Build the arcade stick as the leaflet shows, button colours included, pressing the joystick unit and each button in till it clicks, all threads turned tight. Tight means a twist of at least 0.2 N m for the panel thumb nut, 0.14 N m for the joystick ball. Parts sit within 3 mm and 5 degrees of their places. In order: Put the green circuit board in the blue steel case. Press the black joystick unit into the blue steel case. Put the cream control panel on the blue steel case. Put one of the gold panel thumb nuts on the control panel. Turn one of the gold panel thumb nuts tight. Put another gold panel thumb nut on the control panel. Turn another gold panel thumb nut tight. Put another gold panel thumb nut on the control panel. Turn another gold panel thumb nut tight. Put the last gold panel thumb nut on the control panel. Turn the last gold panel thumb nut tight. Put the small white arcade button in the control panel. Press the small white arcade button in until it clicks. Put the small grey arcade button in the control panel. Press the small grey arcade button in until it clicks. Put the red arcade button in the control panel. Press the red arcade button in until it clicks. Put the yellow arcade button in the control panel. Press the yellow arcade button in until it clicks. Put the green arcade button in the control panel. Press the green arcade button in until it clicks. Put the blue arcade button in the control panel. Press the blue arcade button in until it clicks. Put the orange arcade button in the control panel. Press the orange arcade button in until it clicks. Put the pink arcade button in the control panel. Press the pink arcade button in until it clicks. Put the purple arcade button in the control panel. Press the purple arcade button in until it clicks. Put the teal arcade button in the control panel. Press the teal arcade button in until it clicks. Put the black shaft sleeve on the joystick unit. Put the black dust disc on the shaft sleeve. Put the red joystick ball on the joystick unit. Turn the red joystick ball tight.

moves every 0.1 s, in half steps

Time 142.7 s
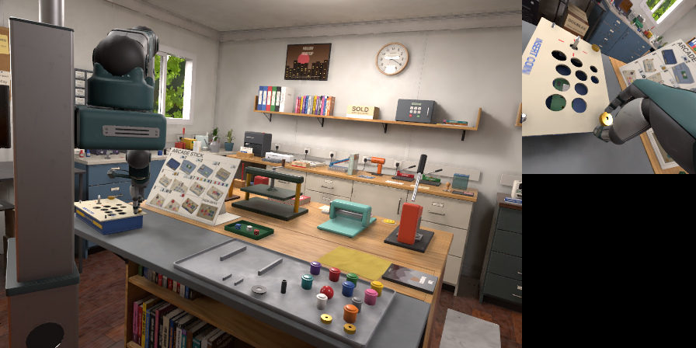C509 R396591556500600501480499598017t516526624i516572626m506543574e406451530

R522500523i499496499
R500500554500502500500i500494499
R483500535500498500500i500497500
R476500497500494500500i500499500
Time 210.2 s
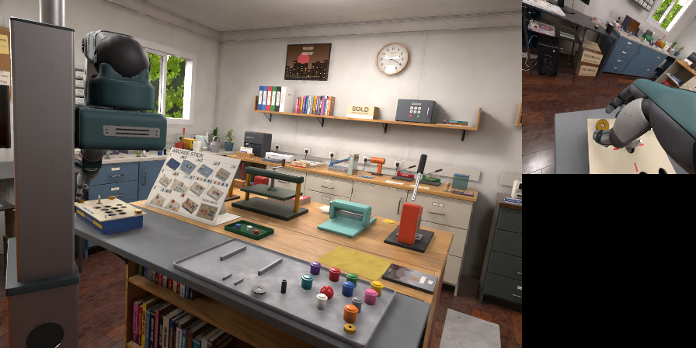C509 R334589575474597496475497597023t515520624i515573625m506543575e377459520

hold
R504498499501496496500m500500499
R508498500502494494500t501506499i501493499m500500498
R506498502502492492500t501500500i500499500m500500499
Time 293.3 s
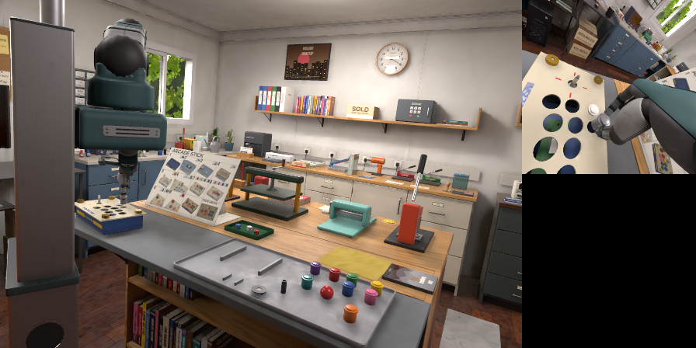C509 R376585573499600500469500595011t515529624i515565625m507545563e396447526

R502516499
R502516499
R500514500t500508498i502490497
R500512500
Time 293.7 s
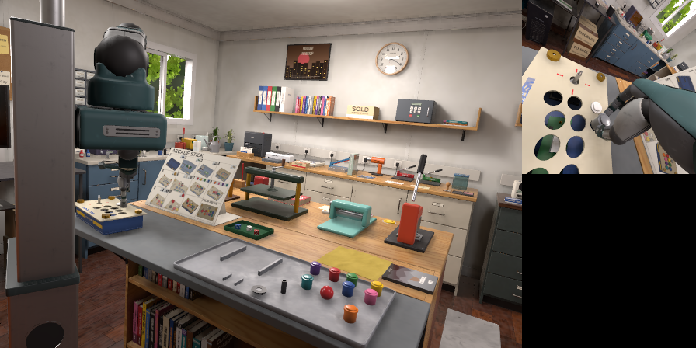C509 R376589573500600500469500595011t515528624i516565625m507545563e396450527

R501508498
hold
R500500500
hold
R500500500t501513497i501488496m500500501
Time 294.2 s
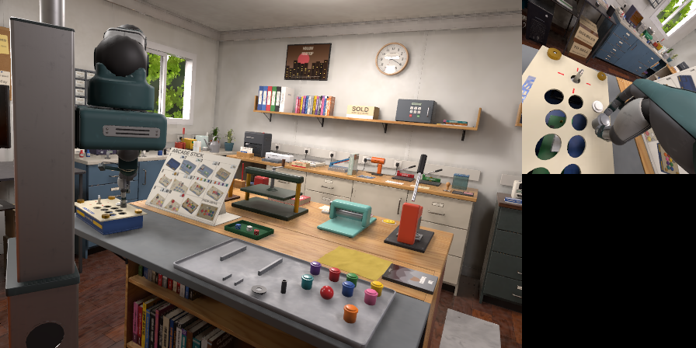C509 R376589573500600500469500595012t515528624i516565625m507545563e396451527

R500508500t502525492i503476491m500500502
R500514500t504537484i505466483m500500501
R500516500i506465483
R501514498t503528489i504473488
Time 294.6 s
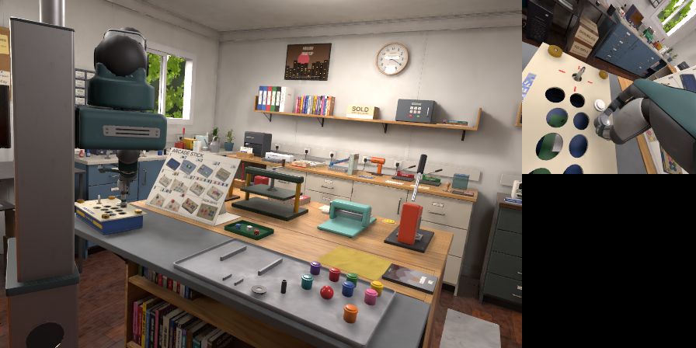C509 R376591573500600500469500595010t515529624i516564625m507545564e396453528

R500508500t501510497i500490497
Rt501498500i498501500
R500500500t503496501i495503500
Rt502497500i498502500
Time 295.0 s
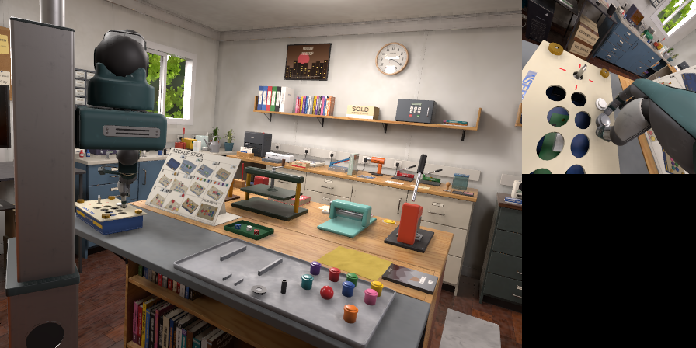C509 R376593573500600500469500595014t514527624i516566625m507545564e396454528

hold
hold
Rm500499502
Rt501499500i500501500m500499505
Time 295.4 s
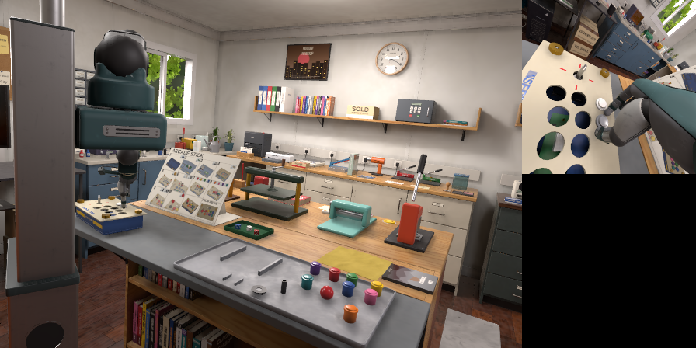C509 R376593573500600500469500595015t514525624i515567625m507544564e396454528

Ri500502500m500500506
Rm499500506
R500498500m499500505
R500496500m500500504
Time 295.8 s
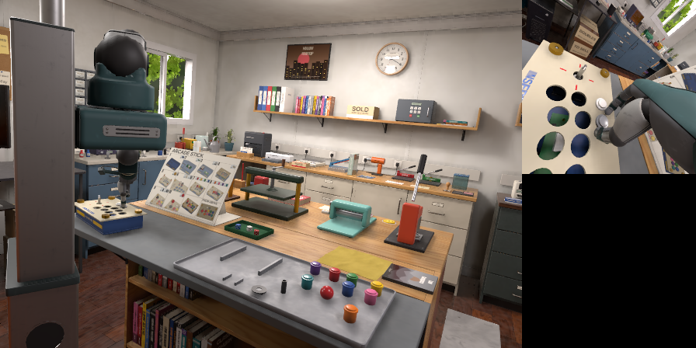C509 R376593573499600500469500595017t515525624i515569625m506543572e396454528

R500490500t501508499i501492499m500500502
R500486500t500503501i500497501m500500502
R501486498t500509501i500490501m500500501
R501490498t500504499i500496499
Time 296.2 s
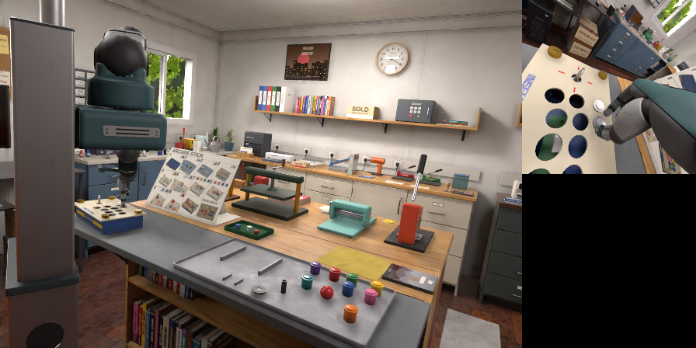C509 R376590573499600500469500595010t516529624i516565626m506543574e396452528

Rt501520493i503479492m500500497
Rt499502499i500496499m499500500
R500502500t501512497i502487496m500500498
R500504500t501513496i502486495m500500497
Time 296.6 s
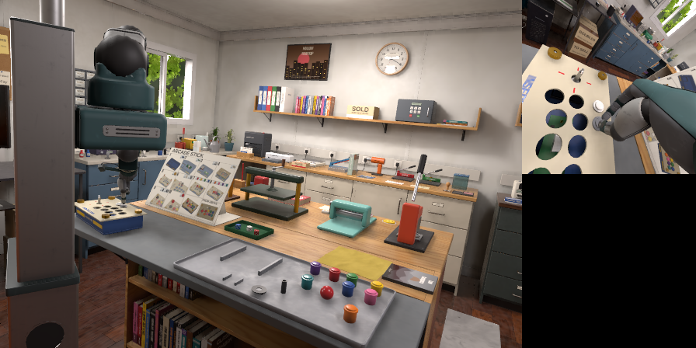C509 R376590573499600500469500595000t516539622i517553623m506543573e396452528

R500512500t500496502i499505502m500500501
R500518500t500496502i499504502m500500501
R500520500t500497501m500500499
R502524499i499503501m500500501
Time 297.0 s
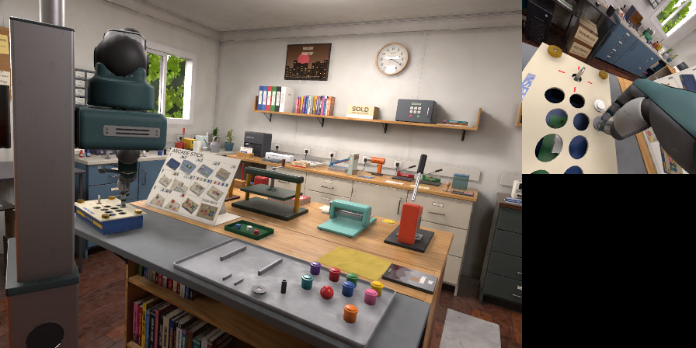C509 R376592574499600501469499595000t515537624i517551623m506543572e396454528

Rt500506498i500499500m500500499
R502524494t501511497i501496499m500500497
Rt501514496i501494498m500500497
Rt501515495i501493497m500500497
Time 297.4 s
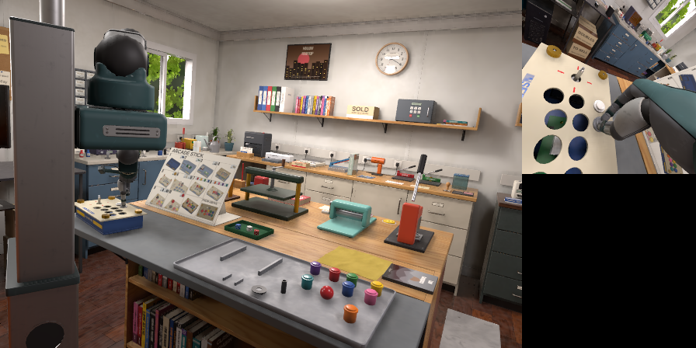C509 R376592574499600502469498595000t515536624i517550623m506544570e396454528

R502520494t501512496i501496498m500500497
R504502495t501509497i500498499
R506478493t501508498i500499500m500500498
R520452489501502498500t500499500i499505502m500500501
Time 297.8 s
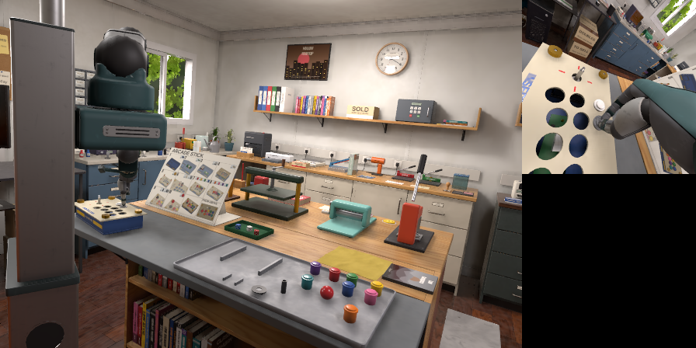C509 R376591573499600500469500595000t515540623i517551623m506544567e396452528

R540438479500506500500t500486501i499517502m500499503
R566456468500512500500t500478501i499524502m500498505
R585482459498516499500t500480501i499521501
R595500455498518499500m500500502
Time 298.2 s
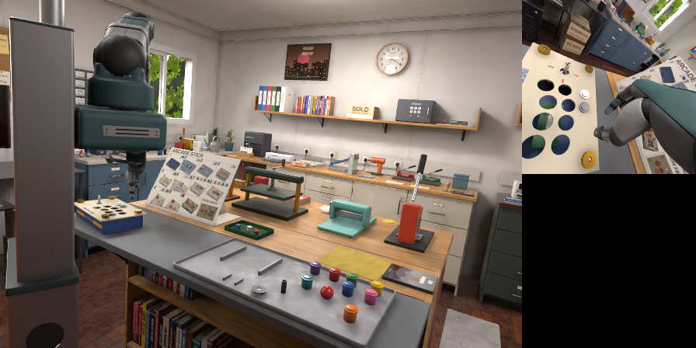C509 R387581568500600501475499597016t515525624i516570625m506542571e403441526

R597504454500520500500m500502503
R598504452500522500500
R598504452498524499500m500501502
R599504455500524500500
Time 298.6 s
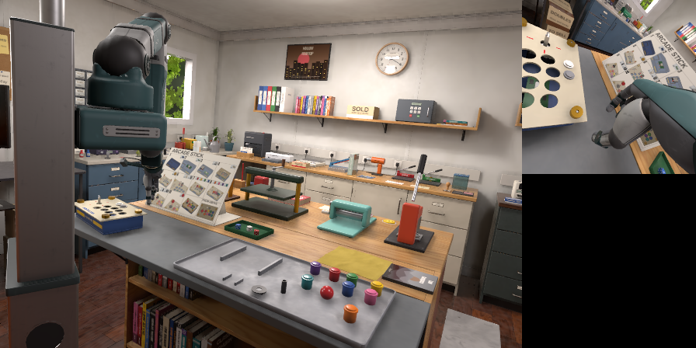C509 R410582557499600500493500600028t515517624i515577625m506544574e416441528

R599504455501526498500
R600504453500528500500
R600504453498528499500
R600506451498530499500
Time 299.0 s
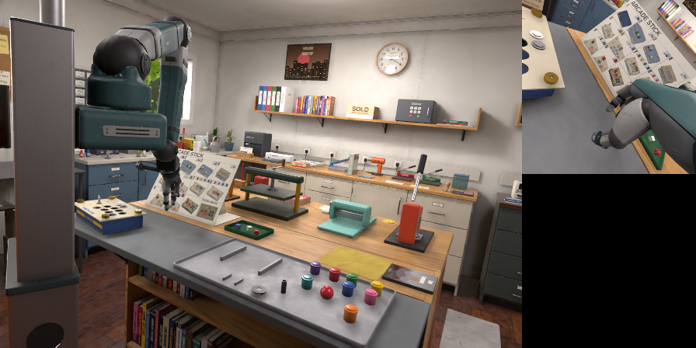C509 R427582548499600501511500599028t515517624i515577625m506544574e432442528

R600506451501530498500
R600504453501530498500
R600502451498532499500
R600504451498534499500
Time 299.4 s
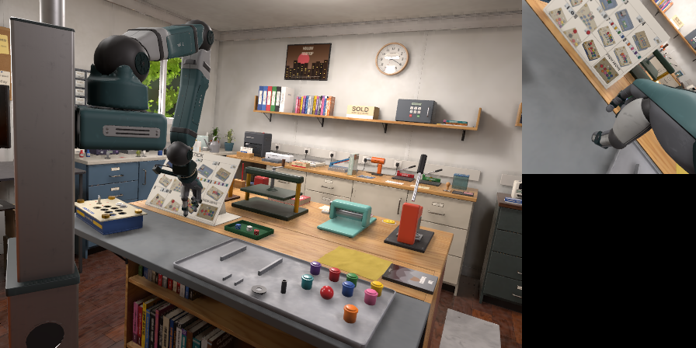C509 R450583537500600500536500593028t515517624i515577625m506544574e450444524

R600504451501534498500
R600504451501534498500
R601504449498534499500
R601504449498532499500
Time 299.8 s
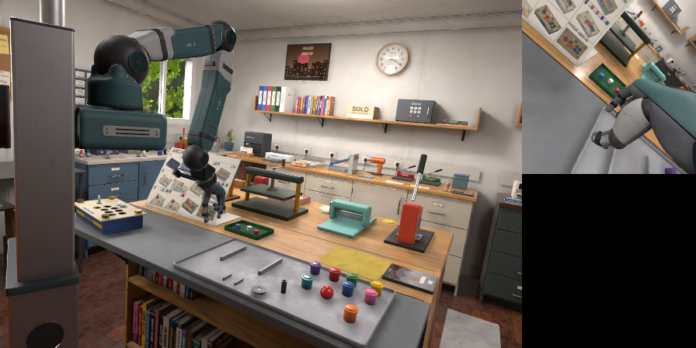C509 R471584527499600500558500581028t515517624i515577625m506544574e468445515

R600504451501532498500
R600504451501530498500
R599504448498530499500
R601502449498528499500
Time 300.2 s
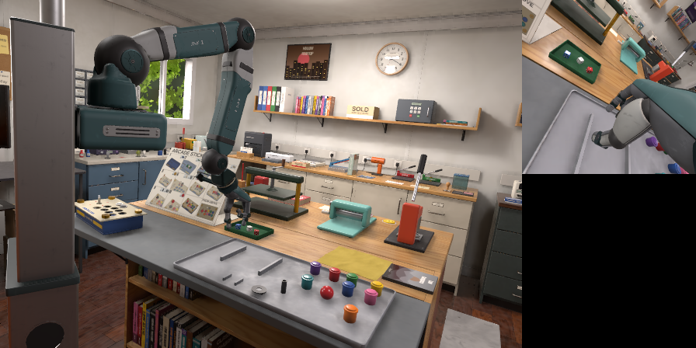C509 R489585518500600500573500568028t515517624i515577625m506544574e482445503

R599502448500528500500
R599502448500526500500
R597504448499524498500
R597504448499522498500
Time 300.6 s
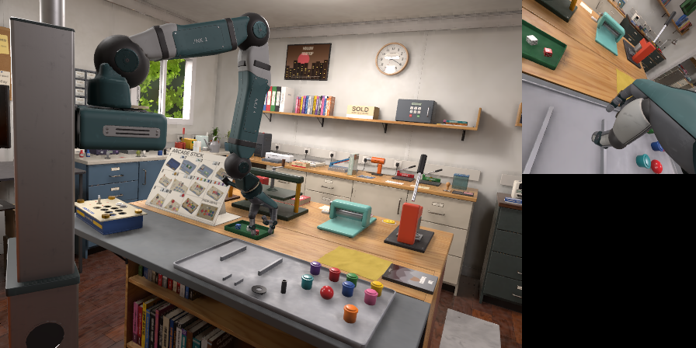C509 R510586508499600500586501552028t515517624i515577625m506544574e491445490

R597504448500522500500
R597502448500522500500
R597502448500520500500
R597502448501518498500
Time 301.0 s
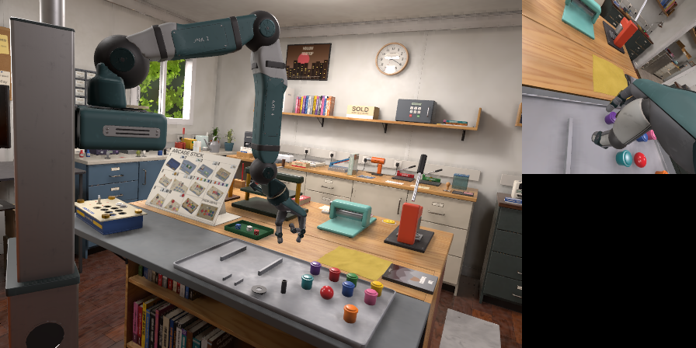C509 R531586498499600500593501537028t515517624i515577625m506544574e497446479

R595502447499516498500
R593504448498516499500
R592506450500514500500
R580516457500512500500
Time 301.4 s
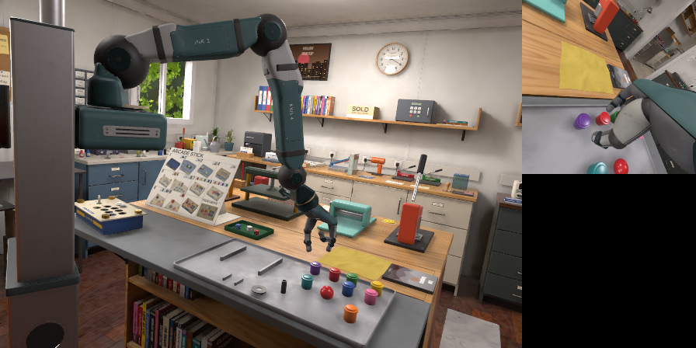C509 R554588486499600500597501524028t515517624i515577625m506544574e501451469

R562526466501510498500
R540536479
R519538487
R506526493
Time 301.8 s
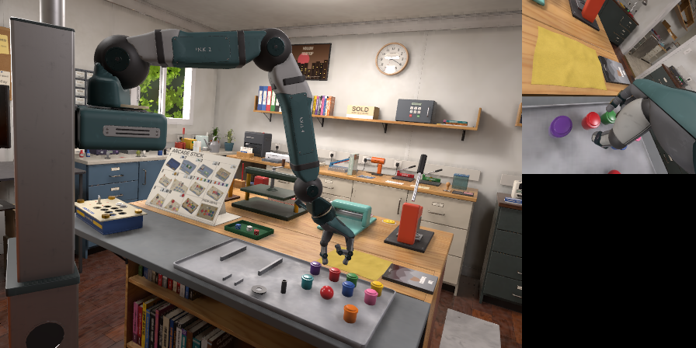C509 R563595481499600500598501519028t515517624i515577625m506544574e504460466

hold
R500500500500500500500
hold
hold
R505508512500498500500
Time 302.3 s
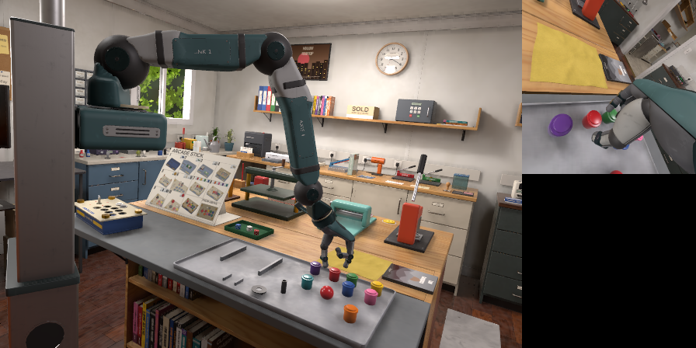C509 R563596481499600500598501519028t515517624i515577625m506544574e504461466

R508518521t500505500i500495500
R506526516500498500500
R502526507t500505500i500495500
R499516502t500504500i500495500
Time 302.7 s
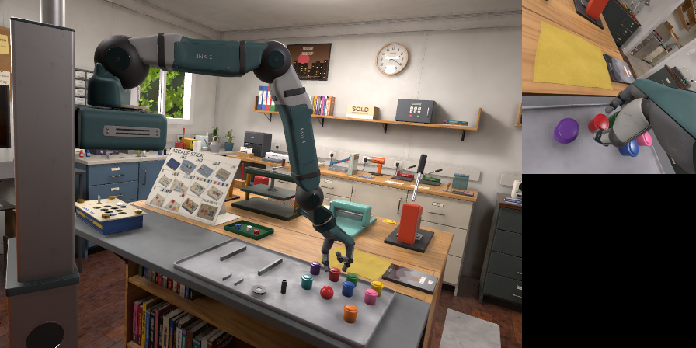C509 R565600484499600500598501521023t515521624i516573625m506544574e505466468

Rt500504500
Rt500504500i500495500
Rt500504500i500495500
Rt500501500i500498500
Rt500505499i500495499m500500498
Rt500510497i501491497m500500497
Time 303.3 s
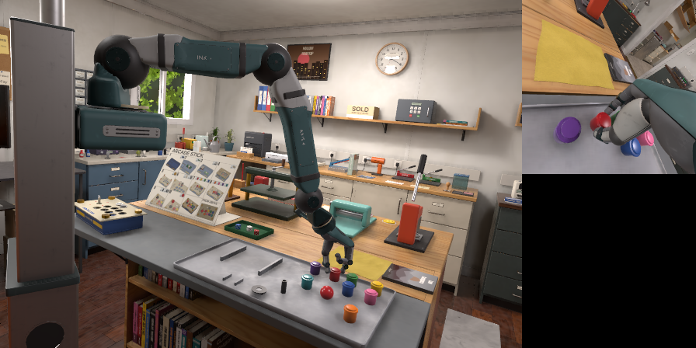C509 R565601484499600500598501521017t515524625i515569626m506544574e505467468

Ri501490497m500500497
Rt500512497i501489497m500500497
Rt501511498m500500497
R500498500m500500497
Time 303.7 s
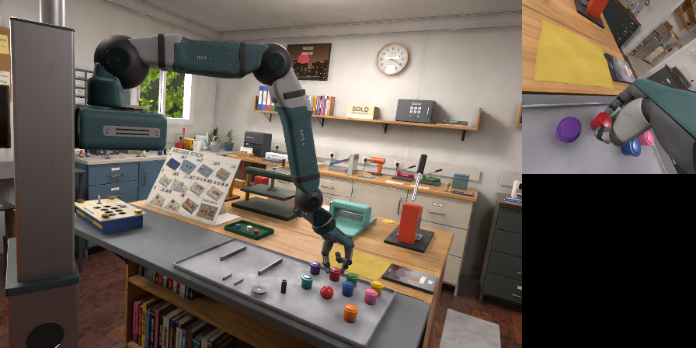C509 R565601484499600500598501521016t515525624i515568625m506544570e505467468

R500480500m500500497
R500456500
R493432504500498500500m500500497
R481418509
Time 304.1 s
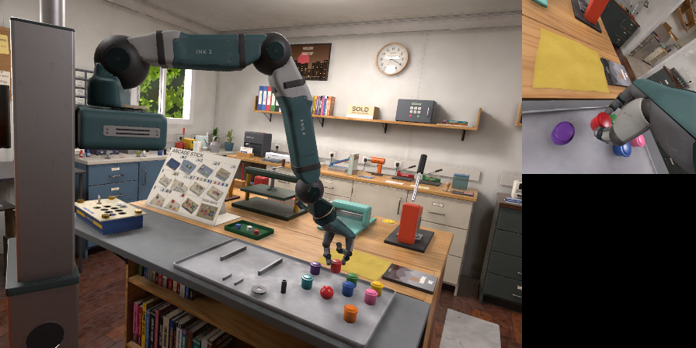C509 R564593485500600500598500521016t515525624i515568625m506544567e504459468

R454428522500494500500m500500497
R426450536500490500500
R409472546500486500500
R402488550499484502500m500501498
